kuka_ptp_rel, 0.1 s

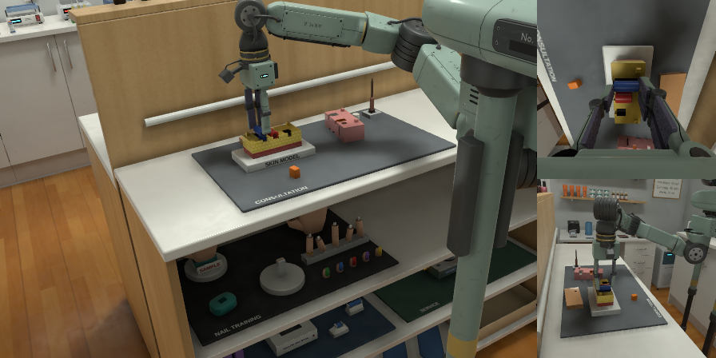R joints 12 107 -78 84 -74 103 -23, 681 295 104, 0 0 -100, 99 16 0, 39. Torso joints 578. Base. Camera -405 555 525, 87 -21 -45, -28 -96 -8

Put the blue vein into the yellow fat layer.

PTP_REL {A1 0.10, A2 -0.18, A3 -0.14, A4 0.27, A5 -0.12, A6 -0.22, A7 0.08}
GRIP(33.2)
